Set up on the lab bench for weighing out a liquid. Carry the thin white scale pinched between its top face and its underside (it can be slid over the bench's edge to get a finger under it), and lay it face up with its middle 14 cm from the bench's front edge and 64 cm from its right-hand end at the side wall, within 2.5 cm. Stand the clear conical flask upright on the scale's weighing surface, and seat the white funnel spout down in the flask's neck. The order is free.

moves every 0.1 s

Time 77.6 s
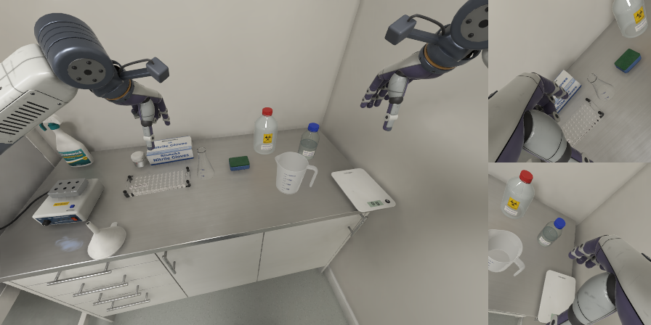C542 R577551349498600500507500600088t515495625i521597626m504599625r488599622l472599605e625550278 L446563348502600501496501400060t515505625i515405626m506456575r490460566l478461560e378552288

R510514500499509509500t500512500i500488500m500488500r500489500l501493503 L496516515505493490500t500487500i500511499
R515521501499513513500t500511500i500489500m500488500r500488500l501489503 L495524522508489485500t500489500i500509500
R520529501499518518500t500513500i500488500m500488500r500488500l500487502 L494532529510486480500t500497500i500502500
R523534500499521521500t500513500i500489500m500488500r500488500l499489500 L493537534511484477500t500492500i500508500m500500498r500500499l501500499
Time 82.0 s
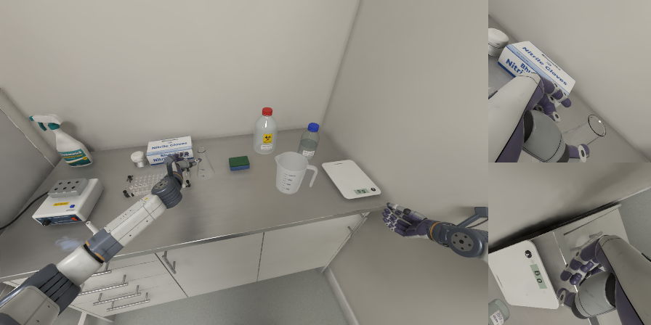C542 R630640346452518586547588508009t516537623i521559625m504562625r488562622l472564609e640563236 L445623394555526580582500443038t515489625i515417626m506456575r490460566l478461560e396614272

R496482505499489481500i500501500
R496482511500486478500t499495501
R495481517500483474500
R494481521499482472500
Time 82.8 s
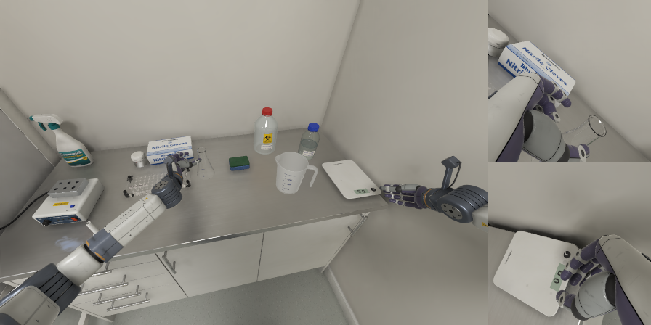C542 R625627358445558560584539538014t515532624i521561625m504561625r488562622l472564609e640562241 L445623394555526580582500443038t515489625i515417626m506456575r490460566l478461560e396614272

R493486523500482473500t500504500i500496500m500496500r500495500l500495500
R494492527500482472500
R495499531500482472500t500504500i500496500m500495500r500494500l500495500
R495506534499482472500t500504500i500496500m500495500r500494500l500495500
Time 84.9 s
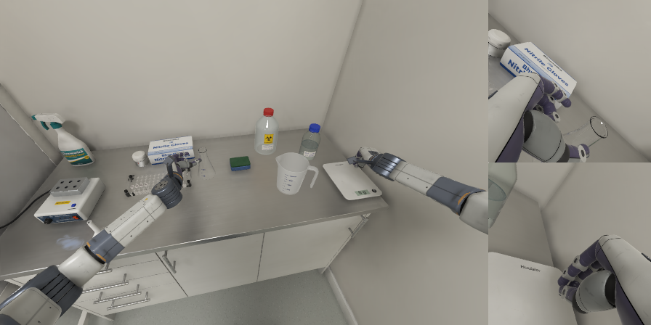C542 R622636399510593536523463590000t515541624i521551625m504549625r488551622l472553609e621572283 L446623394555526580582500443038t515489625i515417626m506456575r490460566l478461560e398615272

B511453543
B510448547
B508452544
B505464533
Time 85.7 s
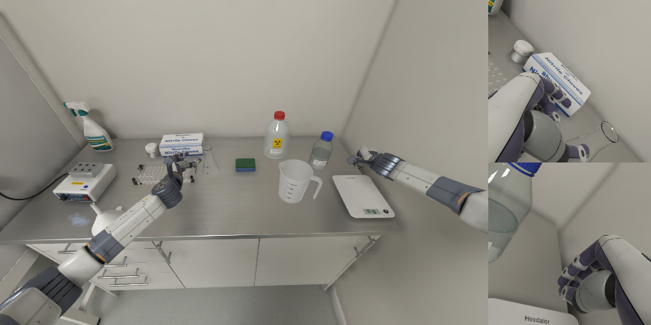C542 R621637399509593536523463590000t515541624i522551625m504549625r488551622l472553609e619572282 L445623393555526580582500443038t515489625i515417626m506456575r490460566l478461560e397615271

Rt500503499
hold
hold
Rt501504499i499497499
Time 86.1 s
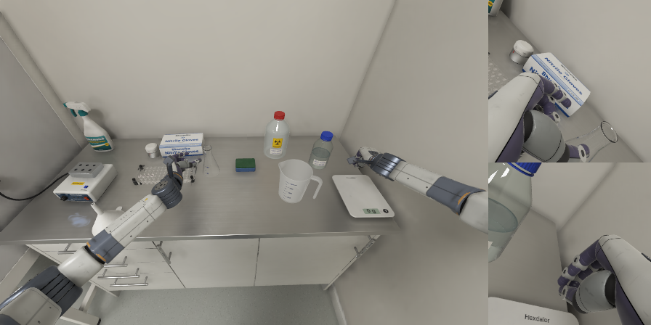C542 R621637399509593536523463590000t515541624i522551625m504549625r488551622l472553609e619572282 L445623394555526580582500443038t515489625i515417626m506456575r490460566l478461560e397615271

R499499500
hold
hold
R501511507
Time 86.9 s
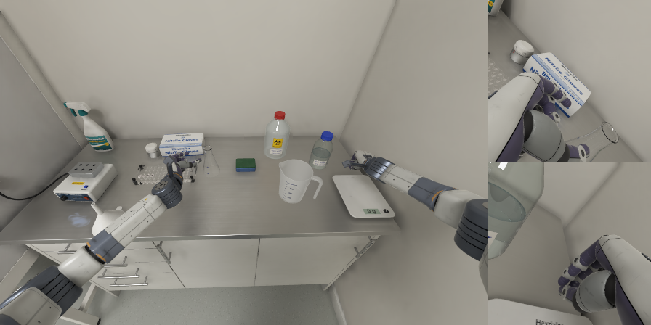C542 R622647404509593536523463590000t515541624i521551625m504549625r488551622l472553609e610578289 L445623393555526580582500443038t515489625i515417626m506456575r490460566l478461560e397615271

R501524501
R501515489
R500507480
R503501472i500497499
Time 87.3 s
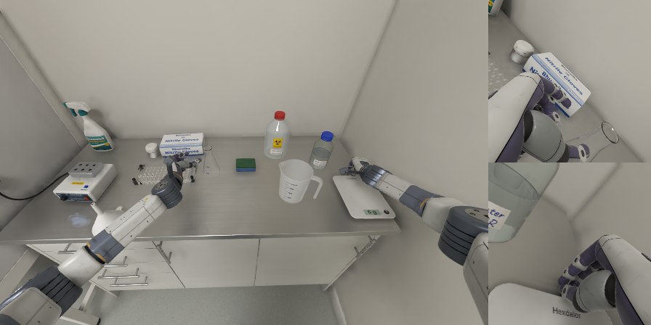C542 R622654401509593536523463590000t515543623i521552626m504550625r488551622l472553609e610583287 L445623393555526579582500443038t515489625i515417626m506456575r490460566l478461560e397615271

R502501467t501506498i500494498m500498499
R502501465t501511496i499491497m500497498e526514461
R501501466e519524457
R502501469t501506498i499493498m501498499e511530459
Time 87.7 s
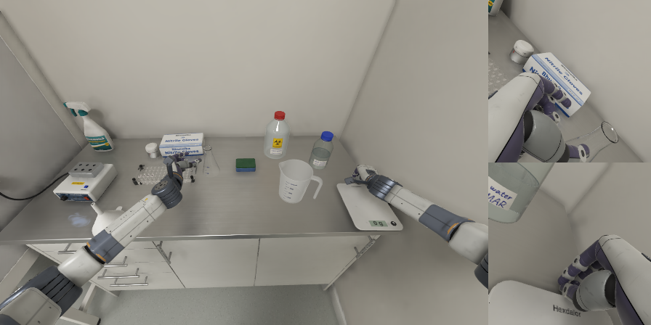C542 R622654389509593536523463590000t514545623i521552626m504550625r488551622l472553609e620589273 L445623394555526579582500443038t515489625i515417626m506456575r490460566l478461560e397615271

R502500472t500498500i500497499m501500500e507525464
R502500482e504515477
R502499492m500499500
R501491501t500504498i500495498m500498499
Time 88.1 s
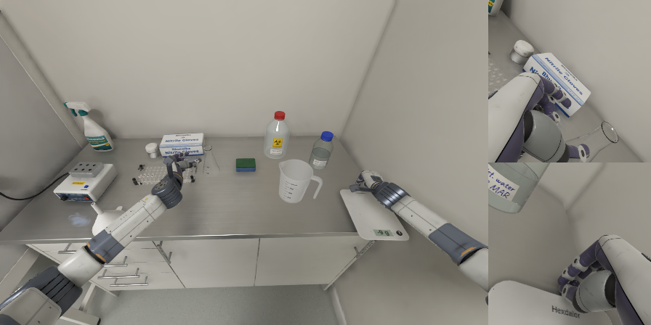C542 R623653382509593536523463590000t515543623i522552626m504550625r488551622l472553609e622595263 L445623394555526580582500443038t515489625i515417626m506456575r490460566l478461560e397615271

R500480505500501501500t500507497i499494498m500497499
R496467509500503504500t500501499i500501500m500503500r500505500l500505500
R493463510500505508500t500488501i501514502m500512501r500514501l499511501
R492466510500506510500t500479501i501515500m500518502r500517500l500517500
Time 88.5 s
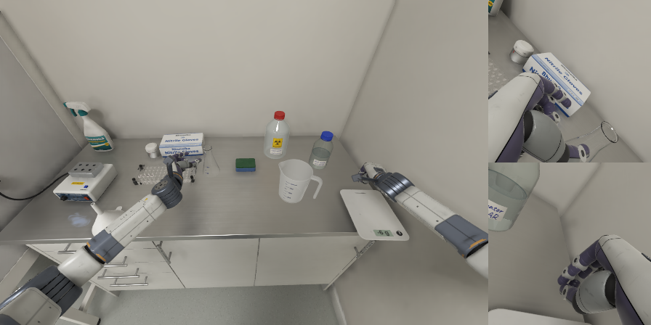C542 R621643385506593536529464589000t514541623i522555626m504553625r488556622l472558610e623591265 L445623394555526580582500443038t515489625i515417626m506456575r490460566l478461560e397615271

R493475507500506510500i500520501m500513500r500511499l500512500
R495487504500504506500i499510499m500510499r500508499l501508499
R498495501l501504500
hold
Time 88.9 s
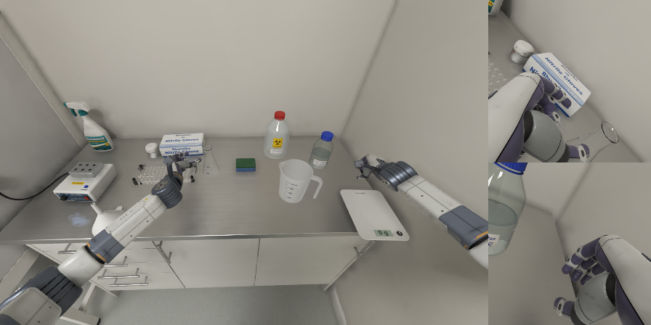C542 R619636386499593536537467587033t515523624i522571626m504569625r487569621l472571609e624589266 L445623394555526580582500443038t515489625i515417626m506456575r490460566l478461560e397615271

Rl500502500
Rt500501501
Ri499499500 B499504496
B498517485
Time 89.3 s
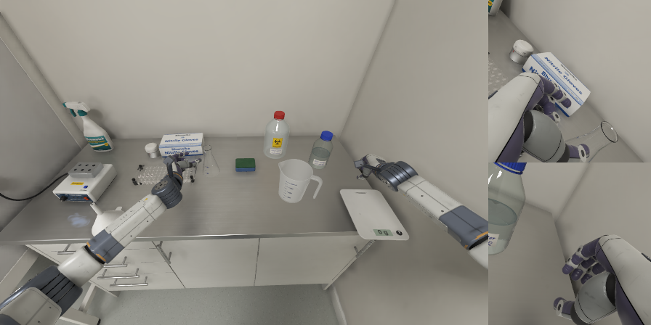C542 R619636386499593536537467587033t515523624i521571626m504570625r487570621l472573609e623589266 L445623393555526580582500443038t515489625i515417626m506456575r490460566l478461560e397614271

B498533470
B496547457
B493552453
B492549456
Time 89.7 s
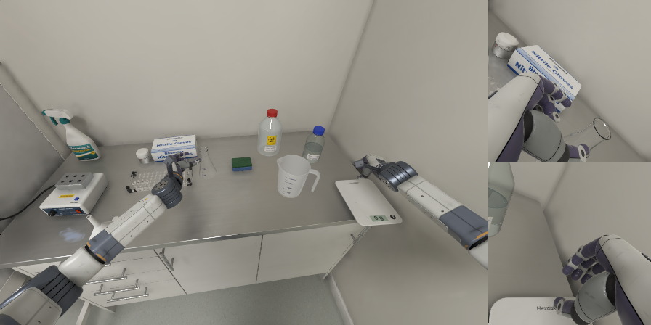C542 R619636386500593536537467587032t515523625i521570626m504570625r487570621l472573609e626589269 L446623394555526580582500443038t515489625i515417626m506456575r490460566l478461560e400615270

B493538466
R503502501500500501500 B496519481
hold
R505504502
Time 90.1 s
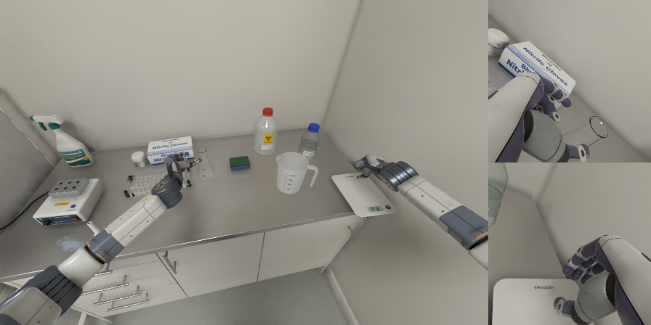C542 R619636386499593536537467587032t515523625i521570626m504570625r487570621l472573609e624589266 L446623394555526580582500443038t515489625i515417626m506456575r490460566l478461560e398615271

hold
hold
hold
hold
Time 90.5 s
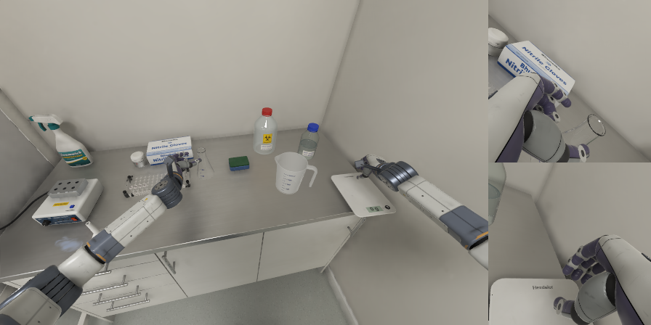C542 R619636386499593536537467587032t515523625i521570626m504570625r487570621l472573609e624589266 L446623394555526580582500443038t515489625i515417626m506456575r490460566l478461560e398615272

hold
hold
hold
hold
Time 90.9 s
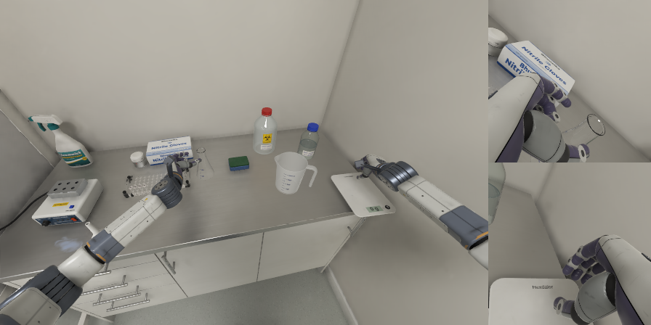C542 R619636386499593536537467587032t515523625i521570626m504570625r487570621l472573609e623589266 L445623394555526580582500443038t515489625i515417626m506456575r490460566l478461560e397614271

R499498497500502503500
R501498494500504506500
R503497489501508512500
R503497484501512517500
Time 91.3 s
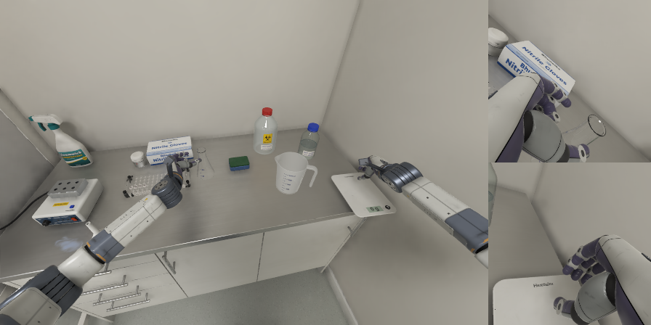C542 R619635383491592537547471583032t515523625i521570626m504570625r487570621l472573609e625589264 L445623393555526579582500443038t515489625i515417626m506456575r490460566l478461560e397614271

R503495479501515523500
R503494476501517526500
R503494475501518527500
R503495475501518527500
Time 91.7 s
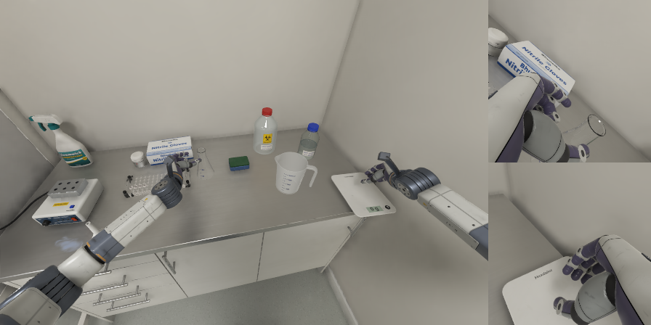C542 R620633375472586542569488571032t515523625i521570626m504570625r487570621l472573609e629588256 L445623394555526579582500443038t515489625i515417626m506456575r490460566l478461560e397614271

R503495474502518527500
R503495474502518528500
R503496474501518528500
R504499474501518528500
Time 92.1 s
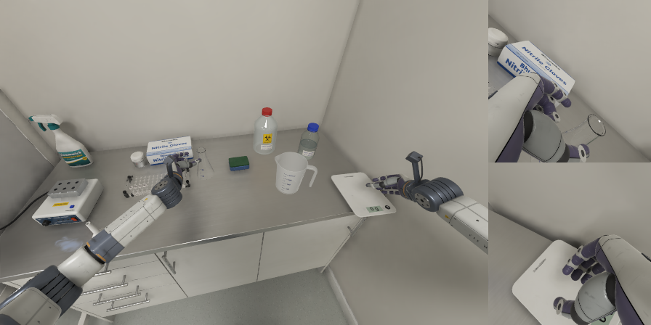C542 R620631366453571553584517551032t515523625i521570626m504570625r487570621l472573609e633585245 L445623394555526579582500443038t515489625i515417626m506456575r490460566l478461560e397614271

R505503474501518527500
R506507474502518527500
R507511474502518527500
R508514473501518528500
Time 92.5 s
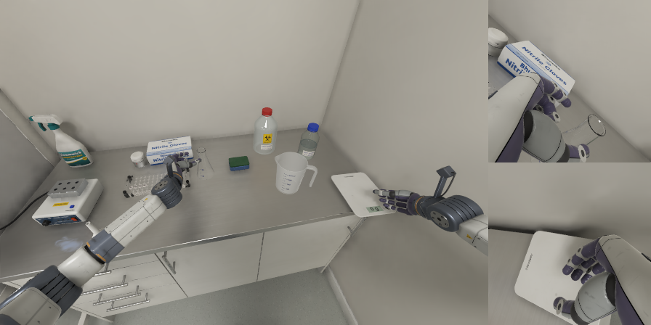C542 R622633354446547570581551528032t515523625i521570626m504570625r487570621l472573609e637580235 L445623394555526579582500443038t515489625i515417626m506456575r490460566l478461560e397614271

R507514473501518528500
R508514474501518527500
R507515474501518527500
R506516475502518528500
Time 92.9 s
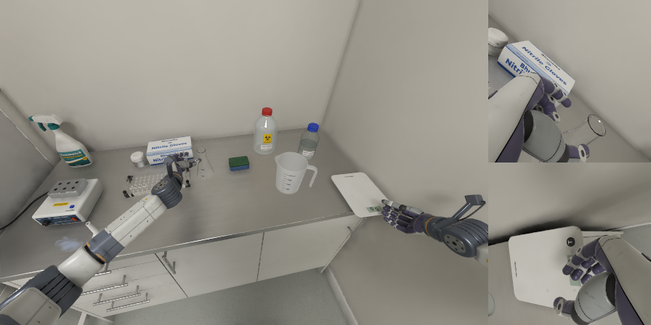C542 R626638345451526583561579511032t515523625i521570626m504570625r487570621l472573609e639573228 L445623394555526579582500443038t515489625i515417626m506456575r490460566l478461560e397614271

R505518478502518528500
R505520483501518527500
R505524489501518527500
R504526494501518526500
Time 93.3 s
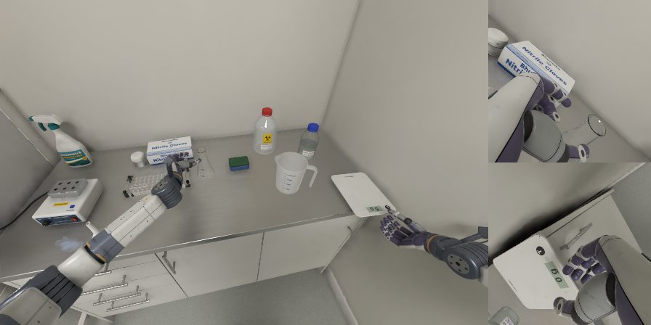C542 R628644339465510593533594502032t515523625i521570626m504570625r487570621l472573609e638575223 L445623394555526580582500443038t515489625i515417626m506456575r490460566l478461560e397615271

R503526498501516524500
R502523500501514521500
R502517500501510515500
R500511499501507510500e495513498
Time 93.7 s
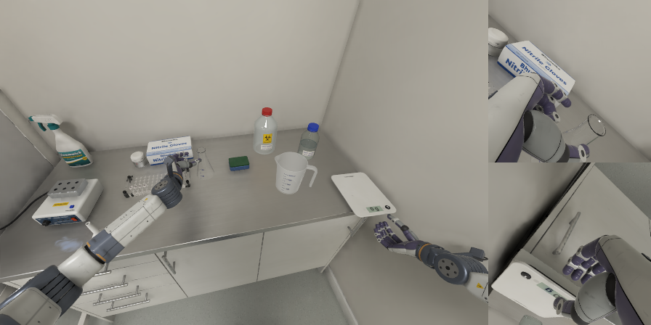C542 R630653339483501599503600500032t515523625i521570626m504570625r487570621l472573609e636581224 L445623394555526580582500443038t515489625i515417626m506456575r490460566l478461560e397614271

Re497509497
R500502499500501502500
hold
hold
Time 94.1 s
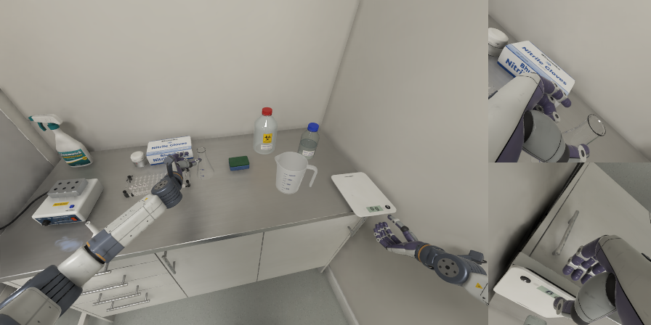C542 R630654339485500599500600500032t515523625i521570626m504570625r487570621l472573609e636583223 L445623394555526580582500443038t515489625i515417626m506456575r490460566l478461560e397614271

hold
R499502504
R498503509t500502499i500497499r500498500l500498500
R497504516t501506499i500495499m500499500
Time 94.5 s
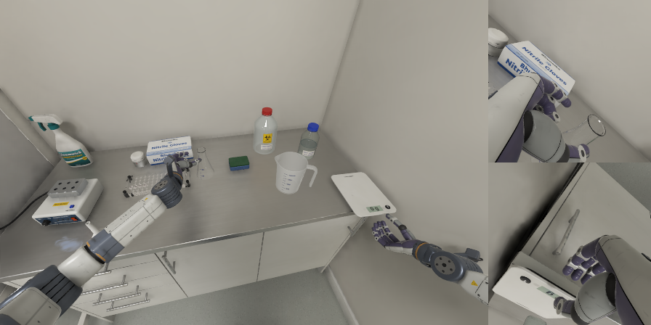C542 R629654341485500599500600500030t515524624i521569625m504570625r487570621l472572609e635585224 L445623394555526580582500443038t515489625i515417626m506456575r490460566l478461560e397614272

R497503520t500501500i500499500m500501500
R496502523500501500500t501505499i500497499m500499500
R497501522t500498500i500501500
R497501517m500498500
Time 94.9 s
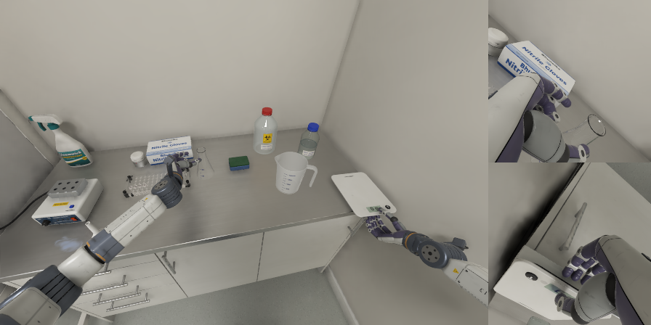C542 R628655349486500599500600500026t515527624i521567625m504569625r488569621l472571609e632593228 L445623394555526580582500443038t515489625i515417626m506456575r490460566l478461560e397614271

R499500511
R499500505
hold
hold
Rt500503500i500496500m500496500r500495500l500495500
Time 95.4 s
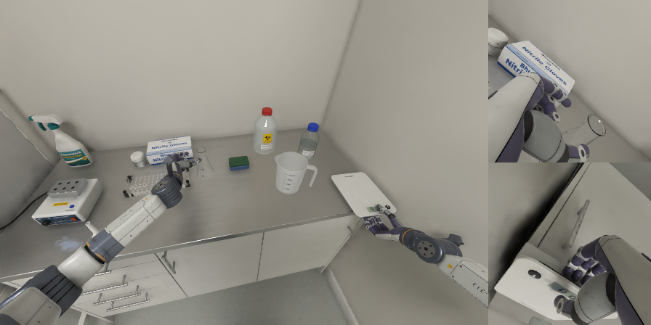C542 R628655351486500599500600500028t515525624i521568625m504568625r488569621l472571609e630595230 L445623394555526580582500443038t515489625i515417626m506456575r490460566l478461560e397614271

hold
Ri500496500m500496500r500495500l500495500
Rt500503500i500496500m500496500r500495500l500494500
Ri500496500m500496500r500495500l500494500
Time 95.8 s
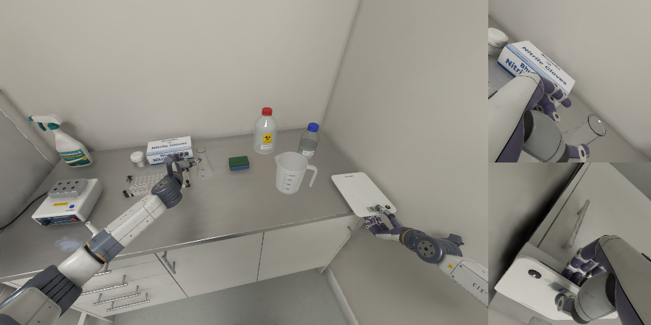C542 R628655351486500599500600500020t515528624i521563625m504563625r487562622l472565609e630595230 L445623394555526580582500443038t515489625i515417626m506456575r490460566l478461560e397614271

Rt500503500i500496500m500496500r500495500l500494500
Rt500503500i500496500m500496500r500498500l501494500
Ri500495500m500495500r500501500l501494500
Rt500503501i500501500m499500500r500501500l500494500
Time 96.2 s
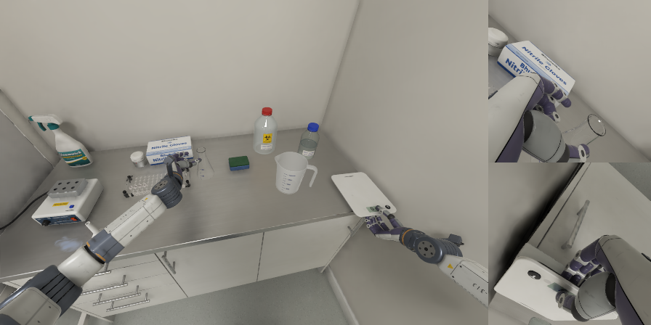C542 R628656351486500599500600500014t515531624i521560626m504560625r487560622l472558609e630595230 L445623394555526580582500443038t515489625i515417626m506456575r490460566l478461560e397614271

Rt500503501i500501500m500501500
Rt500507498i500494498m500497499r500498499l500499500
Rt502521491i499485495m501492497r500496499l501499499
Rt504533483i499478491m501487495r501495498
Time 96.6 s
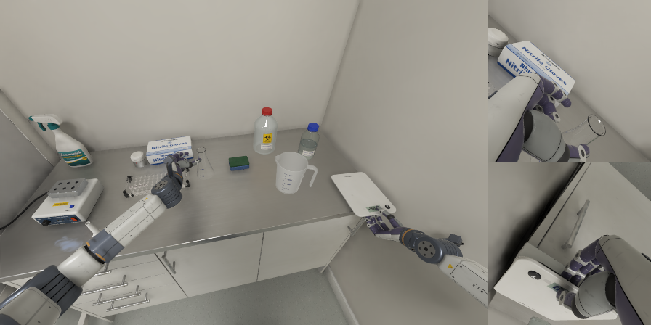C542 R628655351486500599500600500010t515534624i521558625m504559626r487559621l472555610e630595230 L445623394555526580582500443038t515489625i515417626m506456575r490460566l478461560e397614271

Rt505536480i499478490m501488494r501495498l501498499
Rt505536481i499477490m500487494l501497499
hold
R500499500
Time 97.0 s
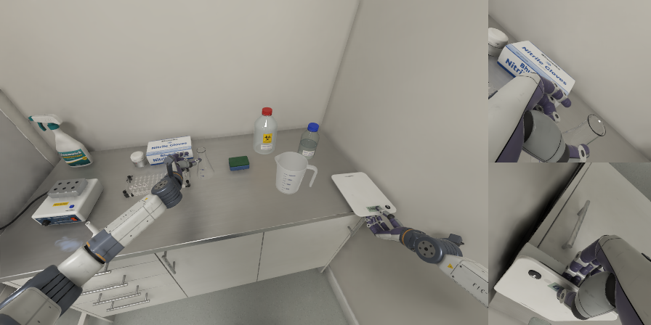C542 R628655351486500599501600500008t515535623i520558625m504558625r488558621l472554609e630595230 L445623394555526580582500443038t515489625i515417626m506456575r490460566l478461560e397614271

R500497500502499501500t505536481
R499493500506499502500
R498487501511499502500
R497480501514499503500
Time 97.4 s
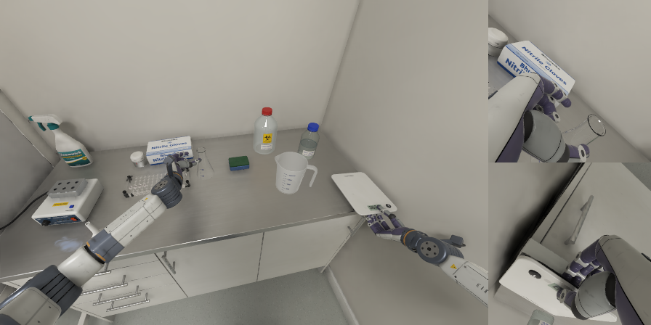C542 R627653351485493599499600507008t515535624i520558626m503558625r488557621l472552609e630595229 L445623393555526579582500443038t515489625i515417626m506456575r490460566l478461560e397614271

R494471502514499502500
R490463503512500502500t505538480r500499500
R487463505508500501500
R484469506
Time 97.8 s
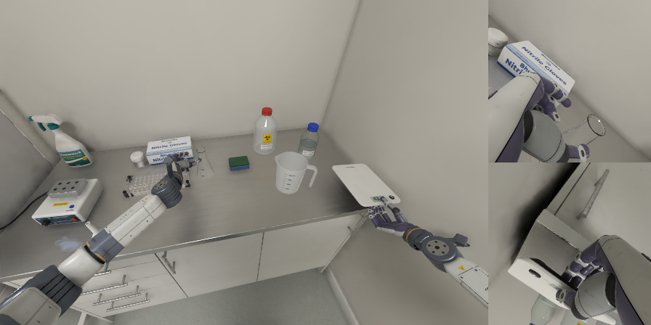C542 R625640353485479596496598521008t516534624i519557625m503557625r488556620l473552608e630596225 L445623394555526580582500443038t515489625i515417626m506456575r490460566l478461560e397614271

R484473506
R487473504502500500500
R486472504502501500500
R482467504501501500500
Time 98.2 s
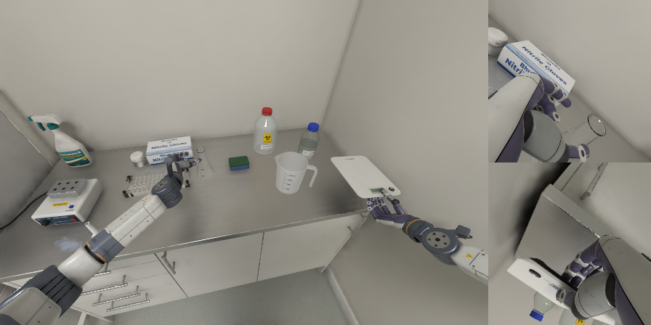C542 R619631354485478596497597522009t516534624i519557625m503557625r488557621l473552608e638575233 L445623393555526580582500443038t515489625i515417626m506456575r490460566l478461560e397614271

R481460506501502500500
R478455507
R474452509500501501500
R468455506500501501500
